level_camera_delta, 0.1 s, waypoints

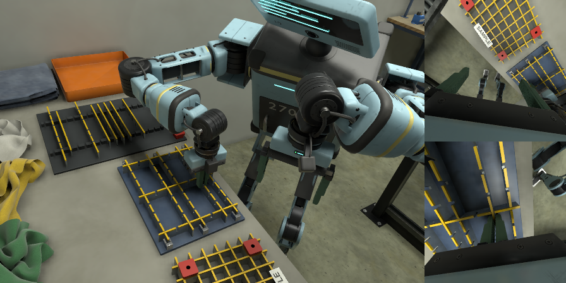R 41 692 695, -1 100 1, 86 1 50, 5. L 207 473 483, 0 100 0, -91 0 42, 110. Base. Camera 730, 6 61 79, 99 -10 0

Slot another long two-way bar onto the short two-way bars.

R500500500500500500509 B500501500
